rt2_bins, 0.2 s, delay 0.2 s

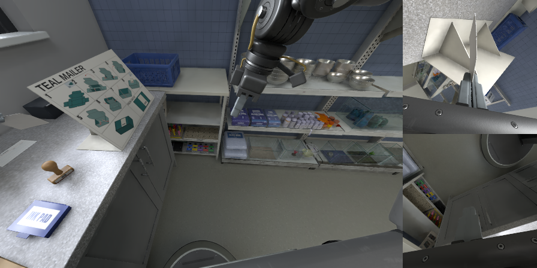R 434 -153 202, 9 19 -98, -91 42 0, 0. L 494 493 203, 69 -61 -39, 63 23 75, 0. Base. Head -8 44. Camera 132 -11 423, 71 -10 -70, -14 -99 0

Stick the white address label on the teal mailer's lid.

0 128 128 128 128 128 128 255 128 128 128 128 128 128 253 128 128 131 128 128
